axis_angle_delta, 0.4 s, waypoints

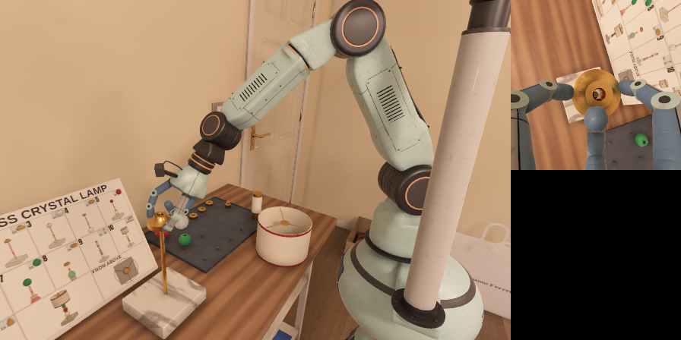R 469 334 250, 28 46 -84, 73 -67 -13, 48, tips 0 -37 137, 34 20 148, 18 -10 95. Base. Camera 13 726 612, 46 -81 -35, -86 -51 7

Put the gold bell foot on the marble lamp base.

position: 0.0 0.1 -3.2; rotation: 0.98 -0.18 0.00 2.7; gripper: 3.3; thumb: 0.0 0.4 -0.1; index: -0.5 -0.7 -0.1; middle: 0.0 0.0 0.0
base: 0.0 0.0 0.0
